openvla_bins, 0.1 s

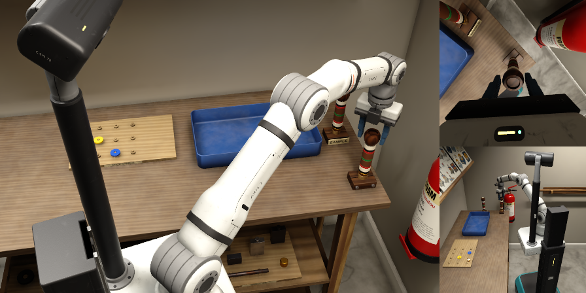R 424 -29 1426, 2 74 68, 84 35 -41, 53. Base. Camera 1138, -2 -74 -68

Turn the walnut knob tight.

128 128 128 127 100 102 122 128 128 128
